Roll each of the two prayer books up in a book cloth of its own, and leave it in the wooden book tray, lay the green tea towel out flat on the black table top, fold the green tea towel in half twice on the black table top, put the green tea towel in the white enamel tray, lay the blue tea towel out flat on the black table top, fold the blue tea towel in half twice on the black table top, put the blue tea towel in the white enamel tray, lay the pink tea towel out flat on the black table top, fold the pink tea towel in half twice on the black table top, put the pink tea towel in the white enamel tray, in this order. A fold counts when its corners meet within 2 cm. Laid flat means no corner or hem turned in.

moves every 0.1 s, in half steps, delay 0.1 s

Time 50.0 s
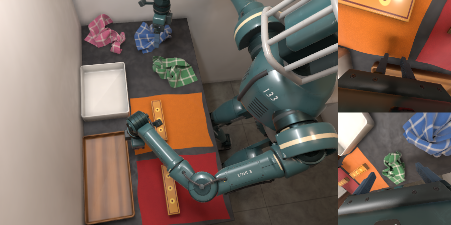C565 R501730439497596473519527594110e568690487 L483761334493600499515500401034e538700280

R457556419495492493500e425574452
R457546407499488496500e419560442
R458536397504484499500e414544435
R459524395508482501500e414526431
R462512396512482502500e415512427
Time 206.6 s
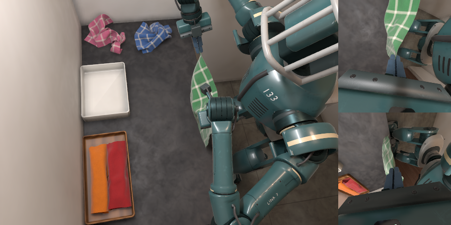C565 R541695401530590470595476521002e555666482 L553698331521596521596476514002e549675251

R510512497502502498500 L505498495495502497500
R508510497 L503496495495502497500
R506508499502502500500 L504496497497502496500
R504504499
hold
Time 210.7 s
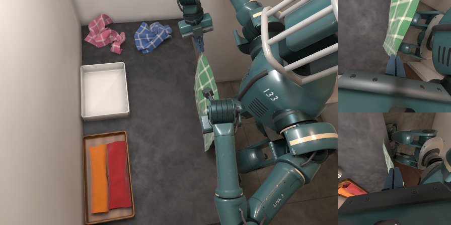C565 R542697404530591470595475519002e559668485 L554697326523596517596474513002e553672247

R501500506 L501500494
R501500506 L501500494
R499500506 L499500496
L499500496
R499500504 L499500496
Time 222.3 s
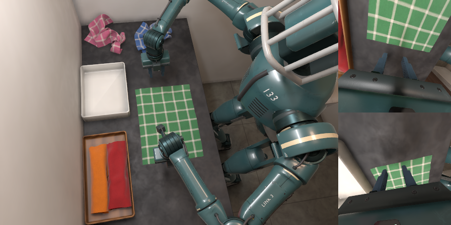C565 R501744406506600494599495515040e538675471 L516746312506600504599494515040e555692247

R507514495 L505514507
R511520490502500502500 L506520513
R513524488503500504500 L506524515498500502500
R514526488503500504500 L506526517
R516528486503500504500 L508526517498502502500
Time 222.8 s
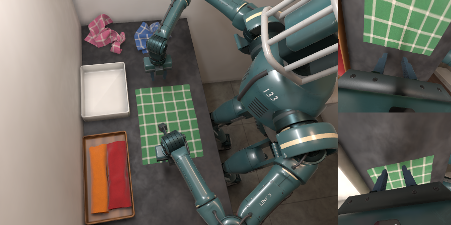C565 R504750404504600496599497515040e537677470 L518751315504600502599496515040e554694249

R516528486505500503500 L508528517498500502500
R514528488505500503500 L508528517498500502500
R513526488 L506526517498500502500
R513524488502500502497 L506522515498500502497
R511518490502500502497 L506518511498500502500
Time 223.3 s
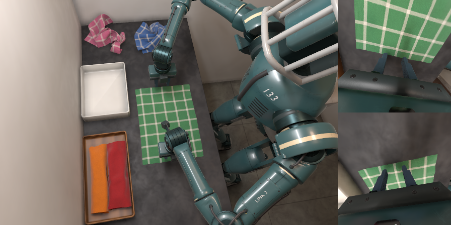C565 R508757400501600500599499515037e534680467 L520758320502600500599498515037e553698252

R507512493 L505514507
R504508497500500502500 L503508504
R502504500 L500502502
hold
hold
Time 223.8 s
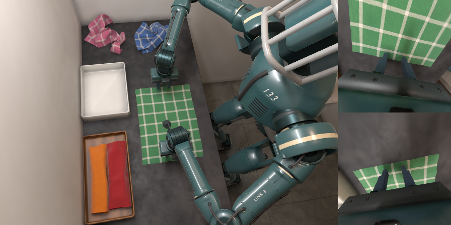C565 R509759400500600500599500515037e534681466 L520760321501600500599499515037e552699253

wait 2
R500504500 L500504500
R498512500 L502512498
R498518498 L504522497
R498522498 L503526495
R498522500 L503524495
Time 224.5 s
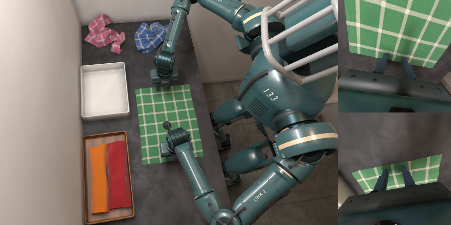C565 R509762399500600500599500515037e533682465 L521764321501600500599499515037e553701253

R498518500 L503520495
R498514500 L502514498
R500512500500500498500 L502514500
R500510500 L502512500
R500508500 L502510498
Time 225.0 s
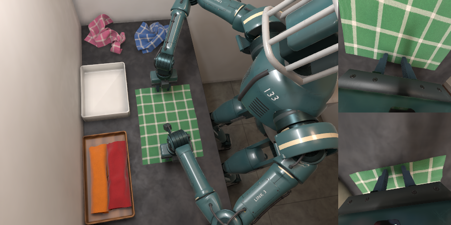C565 R508764399500600500599500515036e533683465 L521765320501600500599499515037e554702253

hold
hold
hold
R500506500500500500500 L502508500
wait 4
R500506500500500500496 L502508498500500500496
hold
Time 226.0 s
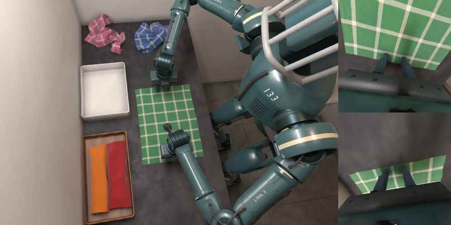C565 R508764399499600500599501515037e533683465 L521765320501600500599499515037e554702253

hold
hold
R500506500500500500494 L500506500500500500494
hold
L500508500
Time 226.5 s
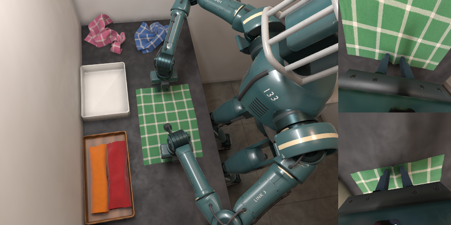C565 R508764399499600500599501515027e533683465 L521765320501600501599499515028e554702253

R500508500
R500508500500500498495 L500508498500500500495
hold
R500506502500500500500
hold
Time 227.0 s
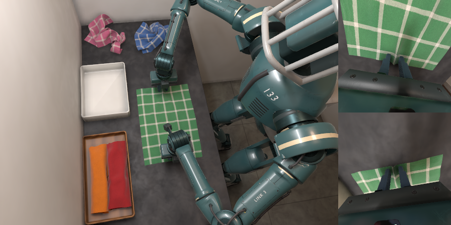C565 R508764399499600500599501515022e533683465 L521765320501600501599499515023e554702252

R500506502500500500495 L500506498498500498494
hold
R500508502 L500508500500500500500
hold
R500506502500500500494 L500508500500500500495
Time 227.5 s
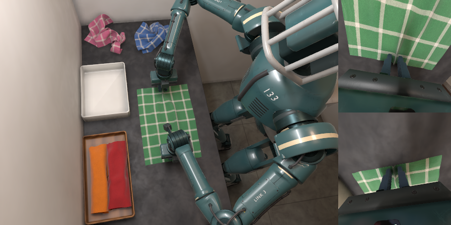C565 R508764399499600500599501515018e533683465 L521765320501600500599499515017e554702253

hold
R500508500
L502506500
R500506502500500498494 L502506500500500500494
R500506502500500498494 L500508500500500500494
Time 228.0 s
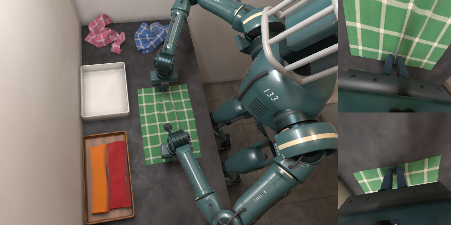C565 R508764399499600500599501516004e533683465 L522765320501600500599499514005e554702253

hold
hold
R500508502
hold
hold
hold
hold
hold
R500506502 L500506500
hold
hold
R500508502
L500508498
hold
hold
hold
hold
R500506502
hold
hold
R500508502
hold
hold
hold
hold
hold
R500506502
hold
hold
R500508502
hold
hold
hold
hold
hold
R500506502
hold
hold
R500508502
hold
hold
hold
hold
hold
hold
R500506502
hold
R500508502
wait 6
R500506502 L498506500
hold
L500506498498498500500
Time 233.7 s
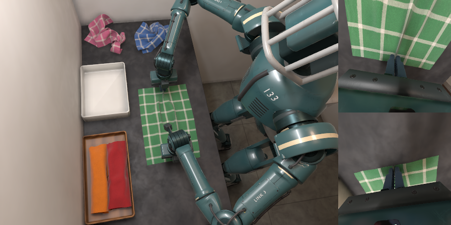C565 R508764399499600500599501515004e533683465 L521765320501600500599499515004e554702253

R500504502502502498500 L500504498
hold
R500504500502500500495 L500504500500500500495
R500502500 L500502500
R502500502 L500500500
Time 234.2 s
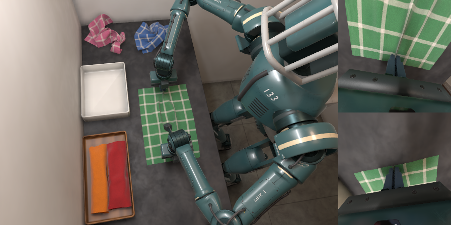C565 R508764399500600501599500515002e533683465 L522765320501600500599500515003e554702253

R502496502 L500496500
R500490500500500498500 L500490500500500498500
R500482500 L500482500
R502478502501500496500 L502478500499500496500
R502476502 L504476499501500496500
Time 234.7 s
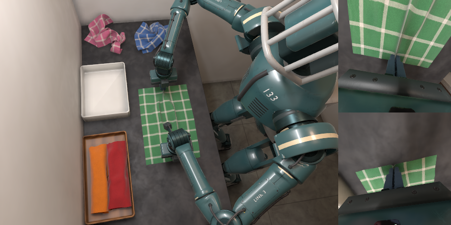C565 R509760400502600501599498515002e533682465 L522762320502600499599498515003e553700253

R502476502499500496500 L504476499501500496500
R504474501499500496500 L506474499499500496500
R506474501501500496500 L506474499499500496500
R508472501501500496500 L506472501501500496500
R508472501501500494500 L510472501501500494500
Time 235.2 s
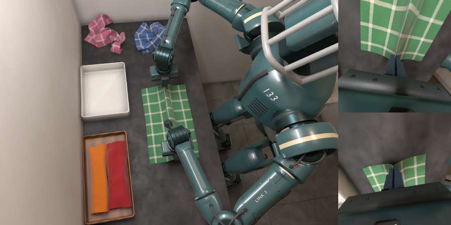C565 R510752400506600501599494515002e534679466 L523754320506600501599494515003e553697252

R510470503 L512470500501500494500
R512468502501500496500 L512468502
R514468502501500494500 L514468502499500496500
R512470502501502494500 L514470502501500494500
R514472502501502494500 L514472502501500494500
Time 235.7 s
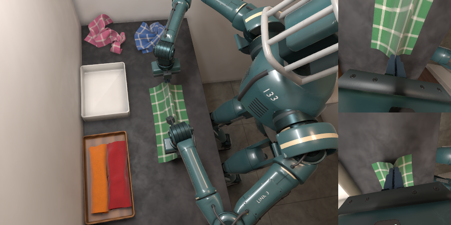C565 R513745401510599502598490515002e535676468 L527746320510599501598490515003e552694251

R515472504 L514472502501500494500
R514474502499500496500 L514474502
R514476502501500494500e503484504 L514476502499500496500e500498498
R514480502501500494500 L514480502499500494500e496490501
R514480502 L514482502501500494500
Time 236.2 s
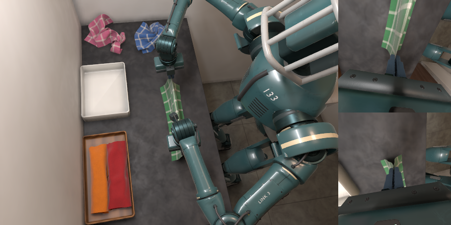C565 R517738401514599503598485515002e536673469 L531739321515599501598485515003e552692251

R514480502501500496500 L514480502501500496500
R514480502501500494500 L516480502501500496500
R516482502 L517482504501500496500
R517484504499500496500 L517484504499500496500
R516486502501500496500 L514486502499500496500
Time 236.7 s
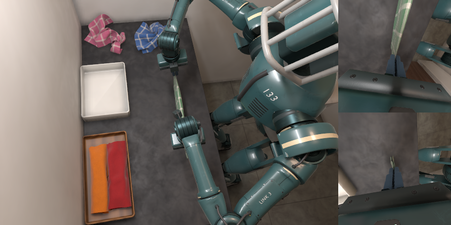C565 R522733402518598503597482515002e538672470 L535734322519598502597481515003e551689250

R512488502501500496500 L512488502501500496500
R510490501 L510490501501500496500
R508492501500500498500 L508492501
L504496501
hold
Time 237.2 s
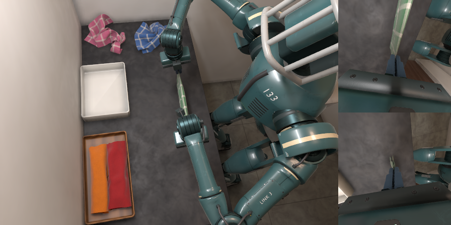C565 R524730402520598504597479514002e538671471 L537732322521598503597479515003e551689250

R500500500
hold
hold
hold
hold
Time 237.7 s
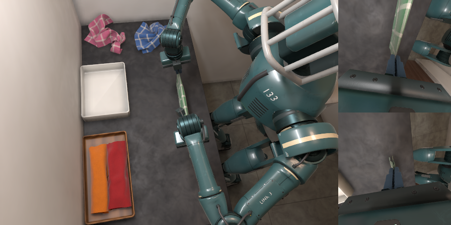C565 R524730402520598504597479514002e538671471 L537732322521598503597479515003e551689250

hold
hold
hold
hold
hold
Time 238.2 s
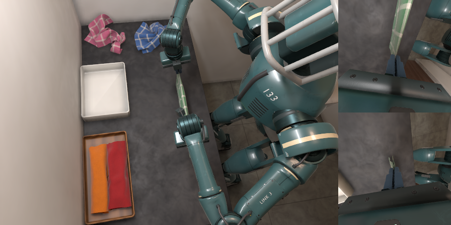C565 R524730402520598504597479514002e538671471 L537732322521598503597479515003e551689250

R498504500500500498500 L498504498
R494508499 L496508499500500498500
R492512499499500496500 L494512499501500496500
R492514499499500496500 L492514499501500496500
R492516499501500496500 L490516497
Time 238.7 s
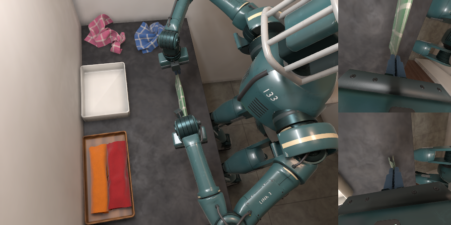C565 R523733402523597503596477515002e537672470 L536734322523597503596476515003e551690251

R490518499501500496500 L488516498502500498500
R488518498 L488516498501500496500
R488518498500500498500 L488518498
R486518498499500496500 L486518498500500498500
R484518498 L484518498499500496500
